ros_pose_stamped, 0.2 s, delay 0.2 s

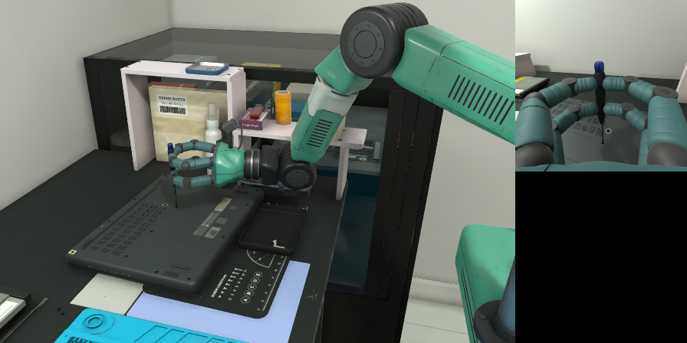R 281 698 908, -23 97 0, 97 23 0, 5, tips 18 -11 130, 18 10 130, -18 10 130, -18 -11 130. Camera -444 314 1280, 87 24 -44, 27 -96 0
pose: {position: {x: 0.2809, y: 0.6981, z: 0.9080}, orientation: {x: -0.439, y: -0.554, z: -0.437, w: 0.557}}
gripper: {position: 0.0049}
thumb: {thumb_x: 0.0183, thumb_y: -0.0111, thumb_z: 0.1299}
index: {index_x: 0.0184, index_y: 0.0097, index_z: 0.1302}
middle: {middle_x: -0.0184, middle_y: 0.0102, middle_z: 0.1300}
ring: {ring_x: -0.0184, ring_y: -0.0113, ring_z: 0.1298}

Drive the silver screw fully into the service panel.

pose: {position: {x: 0.2831, y: 0.6980, z: 0.9060}, orientation: {x: -0.516, y: -0.483, z: -0.515, w: 0.485}}
gripper: {position: 0.0000}
thumb: {thumb_x: 0.0183, thumb_y: -0.0019, thumb_z: 0.1247}
index: {index_x: 0.0194, index_y: -0.0101, index_z: 0.1152}
middle: {middle_x: -0.0174, middle_y: -0.0107, middle_z: 0.1130}
ring: {ring_x: -0.0174, ring_y: 0.0088, ring_z: 0.1176}
